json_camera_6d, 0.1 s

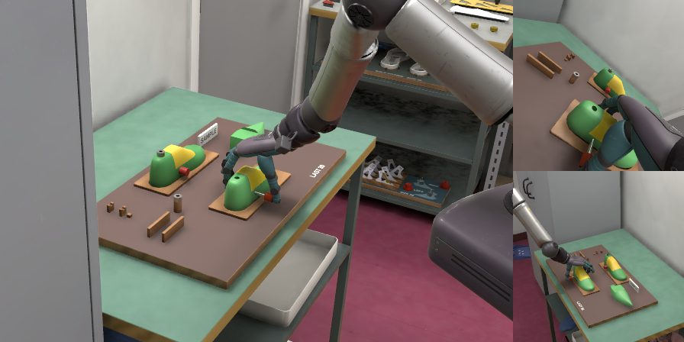R -20 33 1501, -16 85 50, -90 -34 29, 87, tips 15 -20 120, 27 81 126, 1 82 125, -13 111 119, -28 108 100. Camera 784, 6 -88 -47
{"arm": {"position": [-0.020, 0.033, 1.501], "rotation": [-0.415, 0.406, -0.814, -0.896, -0.339, 0.288], "gripper": 0.087, "thumb": [0.015, -0.020, 0.120], "index": [0.027, 0.081, 0.126], "middle": [0.001, 0.082, 0.125], "ring": [-0.013, 0.111, 0.119], "little": [-0.028, 0.108, 0.100]}}

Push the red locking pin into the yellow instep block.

{"arm": {"position": [-0.023, 0.033, 1.501], "rotation": [-0.407, 0.408, -0.817, -0.899, -0.334, 0.282], "gripper": 0.070, "thumb": [0.014, -0.013, 0.122], "index": [0.027, 0.071, 0.125], "middle": [0.001, 0.072, 0.123], "ring": [-0.012, 0.111, 0.119], "little": [-0.028, 0.108, 0.099]}}
